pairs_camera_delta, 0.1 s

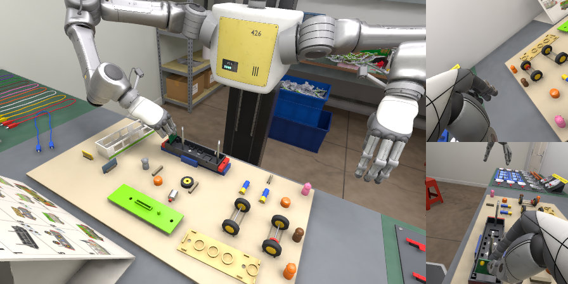R -137 -32 726, 29 54 79, 77 37 -53, 0, tips 18 45 133, 20 57 136, 7 48 68, -11 47 61. L 355 38 526, -6 80 59, 48 -50 73, 104, tips 9 10 133, 25 -112 135, 6 -113 135, -11 -113 131. Base. Camera 505, 6 -80 -59

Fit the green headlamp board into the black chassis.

R: position x=-1 y=+3 z=+2 rotation rx=+1.1 ry=+1.6 rz=-0.4 thumb thumb_x=+8 thumb_y=+15 thumb_z=-6 index index_x=+1 index_y=-17 index_z=-7 middle middle_x=+0 middle_y=+0 middle_z=+0 ring ring_x=+0 ring_y=-1 ring_z=+0 | L: position x=+0 y=+0 z=+0 middle middle_x=+0 middle_y=+0 middle_z=+0 | base forward=+0 left=+0 turn_left=+0.0
